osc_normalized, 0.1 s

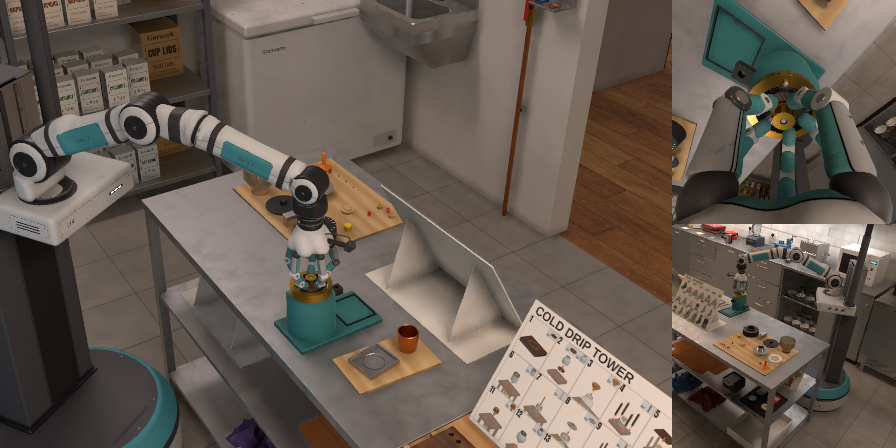R 778 50 942, 0 0 -100, -81 -59 0, 35, tips 0 -26 146, 22 -12 146, 19 17 146, -8 24 146, -27 -4 145. Base. Camera 1499 -1420 2146, -34 77 -54, 91 41 1

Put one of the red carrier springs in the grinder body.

[-0.006, -0.008, 0.050, -0.003, 0.000, 0.004, 0.56, 0.000, 0.000, 0.000, 0.000, 0.010, 0.002, -0.007, 0.004, 0.000, 0.000, 0.000, 0.000, 0.000, 0.000, 0.000, 0.000, 0.000, 0.000]
